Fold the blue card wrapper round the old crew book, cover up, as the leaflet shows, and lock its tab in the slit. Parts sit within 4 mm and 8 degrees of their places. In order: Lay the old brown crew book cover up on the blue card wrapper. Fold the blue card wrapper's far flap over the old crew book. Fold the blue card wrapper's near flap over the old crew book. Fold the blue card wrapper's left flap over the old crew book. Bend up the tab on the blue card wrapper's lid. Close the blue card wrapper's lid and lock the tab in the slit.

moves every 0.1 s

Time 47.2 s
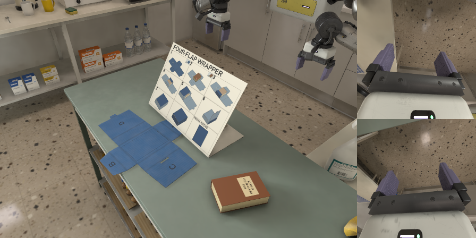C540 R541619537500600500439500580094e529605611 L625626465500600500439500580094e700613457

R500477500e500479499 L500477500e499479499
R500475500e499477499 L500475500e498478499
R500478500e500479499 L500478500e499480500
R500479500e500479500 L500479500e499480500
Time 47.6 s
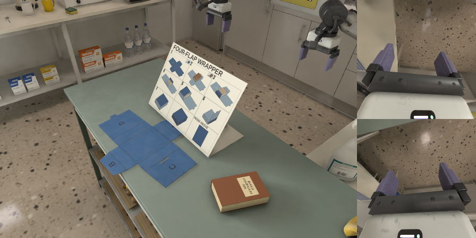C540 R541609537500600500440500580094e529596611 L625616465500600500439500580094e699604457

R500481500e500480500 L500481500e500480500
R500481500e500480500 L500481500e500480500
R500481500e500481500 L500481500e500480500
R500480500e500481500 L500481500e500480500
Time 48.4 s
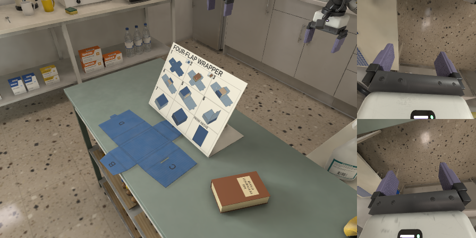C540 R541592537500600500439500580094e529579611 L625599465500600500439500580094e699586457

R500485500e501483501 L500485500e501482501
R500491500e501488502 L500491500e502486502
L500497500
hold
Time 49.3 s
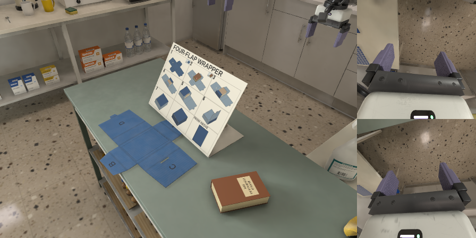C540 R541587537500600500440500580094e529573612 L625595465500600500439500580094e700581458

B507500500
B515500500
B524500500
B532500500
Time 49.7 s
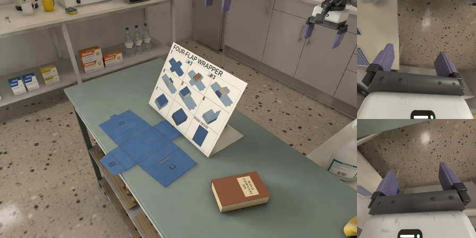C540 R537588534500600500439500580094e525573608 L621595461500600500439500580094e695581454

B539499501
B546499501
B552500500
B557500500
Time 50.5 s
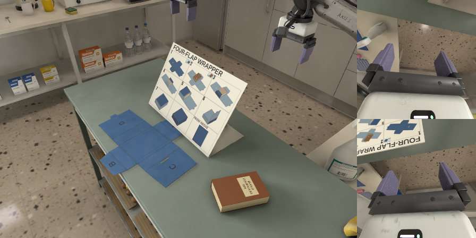C540 R499587505500600500439500579094e487573579 L583595433500600500439500579094e658581426

B571500501
B571499501
B569499501
B568499500
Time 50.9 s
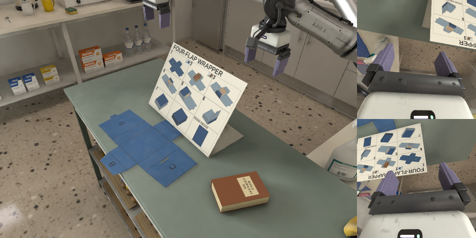C540 R474587487500600500439500579094e462573561 L558595415500600500439500579094e633581408

B565499500
B561499501
B556499501
B551499500
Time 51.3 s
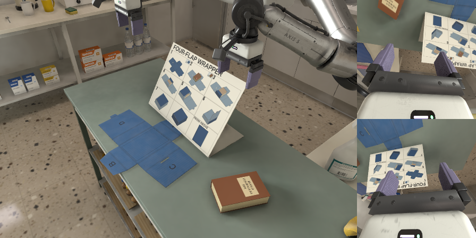C540 R453587470500600500439500579094e440573544 L537594398500600500439500579094e612581392

B545500500
B539500501
B532499501
B524499500
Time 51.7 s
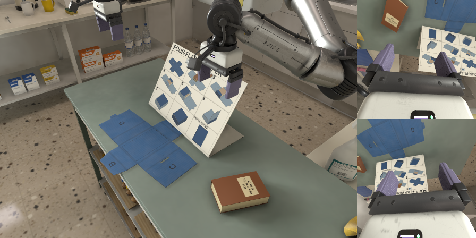C540 R439587459500600500439500579094e426573534 L523594388500600500439500579094e598581381

B515500500
B507500500
hold
hold
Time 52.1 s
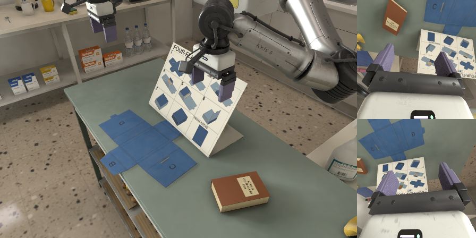C540 R435587457500600500439500579094e423573531 L520594385500600500439500579094e595581379

hold
hold
hold
hold
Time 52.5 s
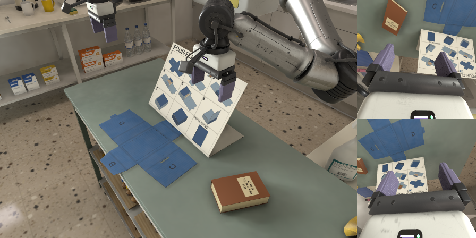C540 R436587457500600500439500579094e423573531 L520594386500600500439500579094e595581379

hold
hold
R505508498500492500500e497493503 L491504497500508500500e494496497
R510517496500484500500e494487505 L481509494500515500500e488492494
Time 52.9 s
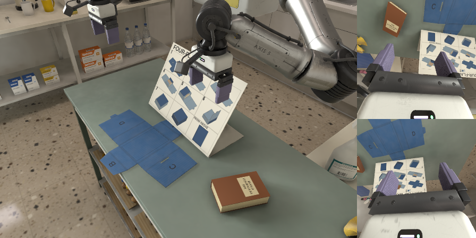C540 R437590457500600500433500574094e422572532 L517596385500600500445500584094e594580378

R513524495500481500500e495487504 L474516496500518500500e483492494
R516529495500481500500e496489501 L472523500500518500500e481494495
R518531495500481500500e497490499 L472529504500518500500e481495496
R518531495500481500500e500497496 L473531507500518501500e481497497
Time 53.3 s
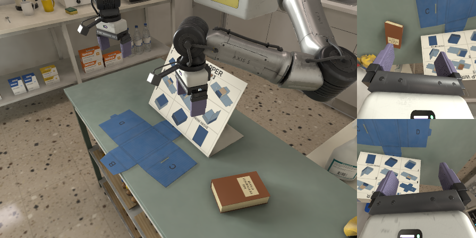C540 R444602455499600500414499552094e421567532 L505606385501600500470500595094e586577376

R518531494500481499500e504507494 L474531508500518501500e480504501
R518532494500481499500 L477532510500518500500e479511505
R518532495500481500500 L477533511500518500500
R518532495499481500500 L478534512500518501500
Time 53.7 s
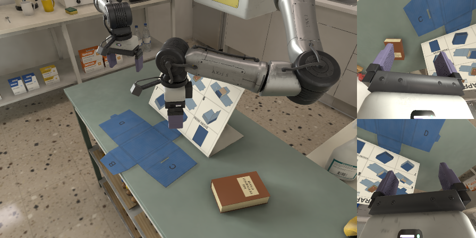C540 R452616452500600500403500525094e423572529 L495620389501600500496500600094e577581378

R518532495499481500500 L479534512500518501500
R518532495500481500500 L480534513500518500500
R518532496500481500500 L480534513500518500500
R517532496500481500500e511519493 L481534513500518501500
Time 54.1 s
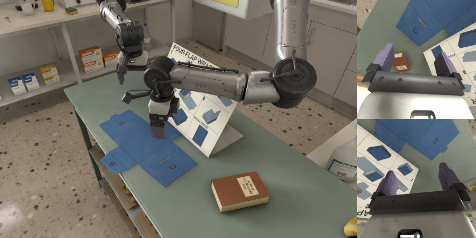C540 R459630450500600500400500496094e427578526 L486635394500600500524499597094e568587382

R517532496500481500500 L482534513500518501500
R518532496500481500500 L484535513500517500500e483517514
R517532497500481500500 L484535513499517500500
R517533498500481500500 L485536514500518501500
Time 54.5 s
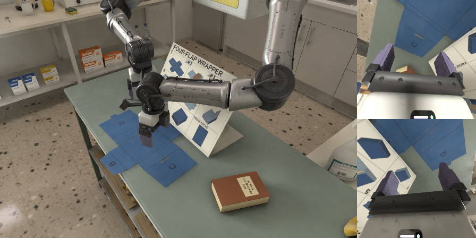C540 R467645449500600501405500468094e432585522 L479651400500600500549500587094e560594387

R516533498499481500500 L486536514500518501500
R516532498499482500500 L488537514500518500500
R516532500500483500500 L491537514500516500500
R515532502500485500500 L494536513500514501500
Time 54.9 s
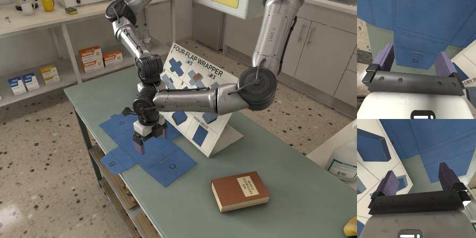C540 R474659448500600500417500444094e437591519 L474667406500600500569499572094e553599394

R512527502500491500500 L499530510499508501500
R508519503 L502522507
R504509501 L501511503500500500500
R501503500
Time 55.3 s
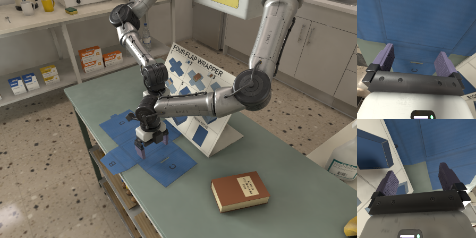C540 R477666449500600500420500439094e441595518 L474675409500600500573500569094e551603398

hold
hold
hold
hold
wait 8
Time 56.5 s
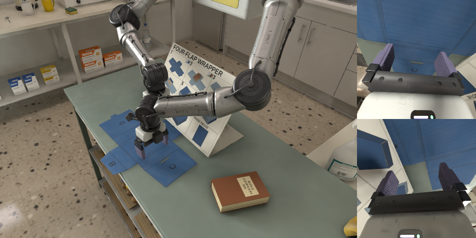C540 R477666449500600500420500440094e441595518 L474675409500600500572500569094e551603398

R510502501 L503511495
R518505502 L505521491
R516504501 L505520494
L502513499500501500500
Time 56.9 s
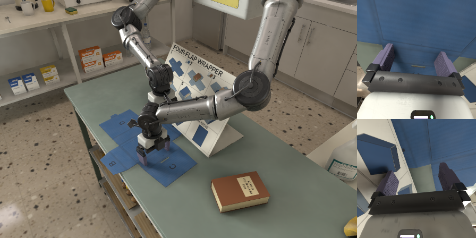C540 R482667449500600500420500440093e443597517 L476681406500600500572500569093e551605399

R500500500 L500508501
hold
hold
hold
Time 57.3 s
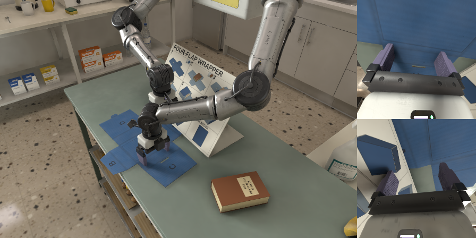C540 R482667449500600500420500440094e443597517 L476681406500600500573500569094e552605399

hold
R500500502
R500500503
hold
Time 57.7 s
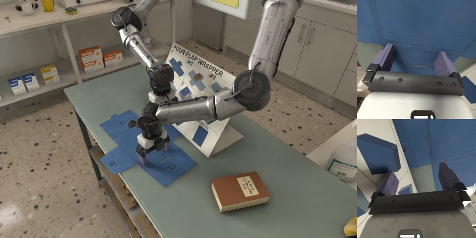C540 R482667449500600500420500440094e443597517 L476681406500600500573500569094e552605399

hold
R500501501
hold
hold
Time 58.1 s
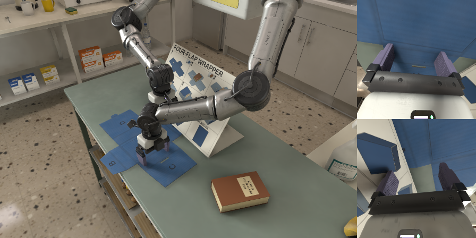C540 R482667450500600500420500440094e443597517 L475681406500600500573500568094e551605399

R500498501
R501496502 L501508502
R502497503 L499508500
R504499504e498498500 L497508498
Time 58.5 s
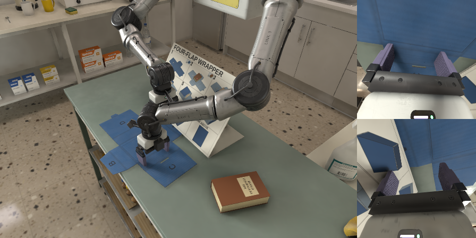C540 R483666450500600500420500440093e442597517 L475681406500600500573500568094e551605399

R505500505e499499500 L492508495
R506501506e500501502 L487508491
R507502507e501502502 L484508489
R508503509 L484508489
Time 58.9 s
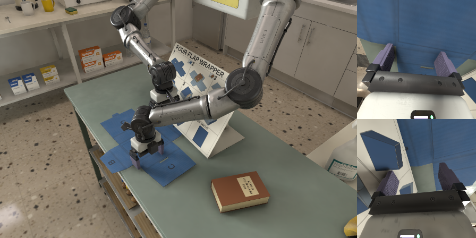C540 R484665451499600499420499440092e442596517 L470681401500600500573500568093e546604401

R509503509 L486508490
R509503510 L488508491
R500501502500500500500 L501502503
R498501500 L501501503500500500500
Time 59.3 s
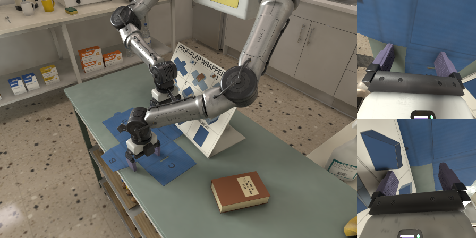C540 R485665452500600500420499441094e442597518 L468681400500600500573500568094e543603402

hold
hold
hold
hold
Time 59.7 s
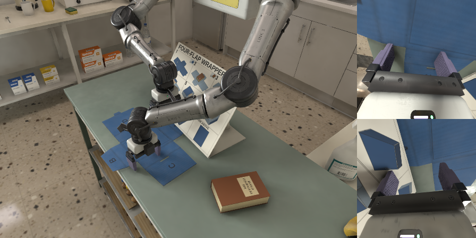C540 R485665452499600500420499440094e442597518 L468681400500600500573500568094e543603402

hold
hold
hold
hold
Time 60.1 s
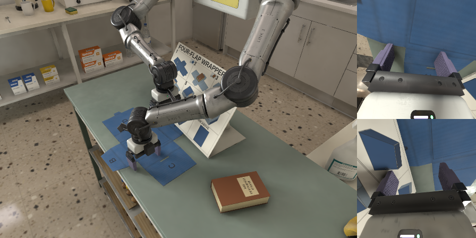C540 R485665452499600500420499440094e442597518 L468681400500600500573500568094e543603402

hold
hold
hold
hold
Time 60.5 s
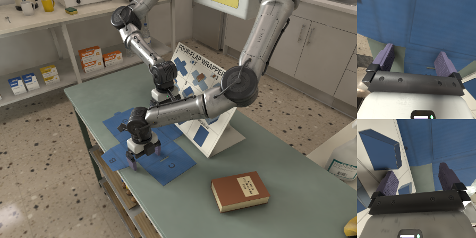C540 R485665452499600500420499440094e442597518 L468681400500600500573500568094e543603402

hold
hold
hold
hold
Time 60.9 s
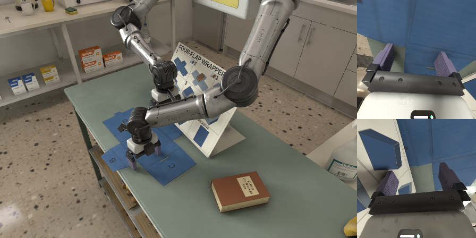C540 R485665452499600500420499440094e442597518 L468681400500600500573500568094e543603402

hold
hold
hold
hold
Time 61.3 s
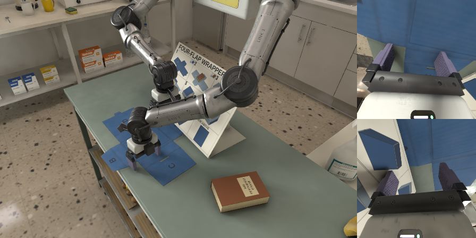C540 R485665452499600500420499440094e442597518 L468681400500600500573500568094e543603402

hold
hold
hold
hold
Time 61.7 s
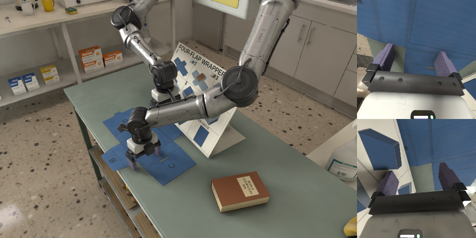C540 R485665452499600500420499440094e442597518 L468681400500600500573500568094e543603402

hold
hold
hold
hold
